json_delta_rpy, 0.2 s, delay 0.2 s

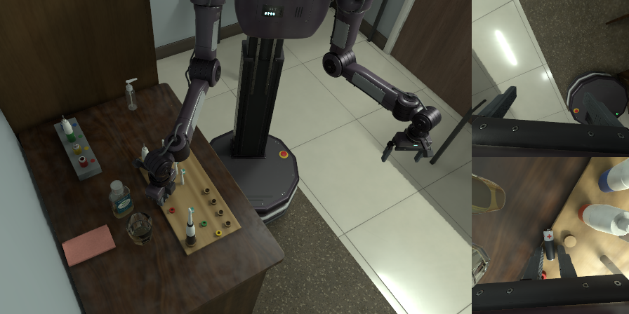R 491 -369 22, 0 0 -100, -89 46 0, 23. L 375 458 106, 0 0 -100, 0 -100 0, 110. Base. Camera 1217 -239 1256, -59 8 -80, 4 100 7

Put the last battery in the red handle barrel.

{"right": {"grip": 0.00}}
